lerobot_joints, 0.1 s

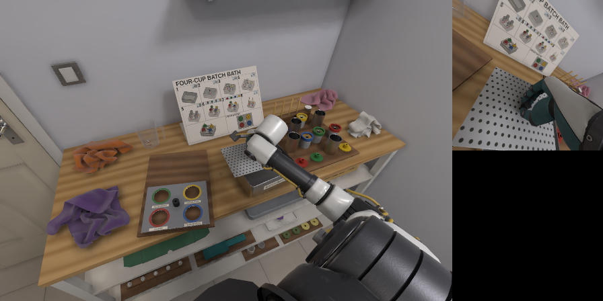R joints 0 46 108 22 -74 43, 445 -473 125, 1 0 -100, 87 -49 1, 10, tips 15 34 124, 23 58 125, 6 59 125, -10 43 56, -22 42 51. Torso joints 450. Base. Head -37 45. Camera 56 -56 695, 57 -43 -70, -60 -80 0
{"j1.pos": -0.2, "j2.pos": 46.2, "j3.pos": 107.7, "j4.pos": 22.3, "j5.pos": -73.9, "j6.pos": 43.3, "grip.pos": 10, "thumb_x.pos": 15.2, "thumb_y.pos": 33.6, "thumb_z.pos": 123.9, "index_x.pos": 23.3, "index_y.pos": 57.9, "index_z.pos": 125.5, "middle_x.pos": 5.6, "middle_y.pos": 59.0, "middle_z.pos": 125.2, "ring_x.pos": -10.0, "ring_y.pos": 42.9, "ring_z.pos": 55.6, "little_x.pos": -22.0, "little_y.pos": 42.0, "little_z.pos": 50.5, "t1.pos": 449.5, "forward.pos": 0.0, "left.pos": 0.0, "turn_left.pos": 0.0, "pan.pos": -37.1, "tilt.pos": 44.6}

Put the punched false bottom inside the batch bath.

{"j1.pos": -11.3, "j2.pos": 60.8, "j3.pos": 109.6, "j4.pos": 30.1, "j5.pos": -63.3, "j6.pos": 52.1, "grip.pos": 0, "thumb_x.pos": 16.2, "thumb_y.pos": 46.0, "thumb_z.pos": 119.9, "index_x.pos": 22.0, "index_y.pos": 51.5, "index_z.pos": 123.2, "middle_x.pos": 5.6, "middle_y.pos": 52.3, "middle_z.pos": 122.2, "ring_x.pos": -10.3, "ring_y.pos": 42.3, "ring_z.pos": 55.8, "little_x.pos": -21.3, "little_y.pos": 41.1, "little_z.pos": 50.9, "t1.pos": 449.6, "forward.pos": -0.1, "left.pos": 0.1, "turn_left.pos": 0.0, "pan.pos": -37.1, "tilt.pos": 44.6}
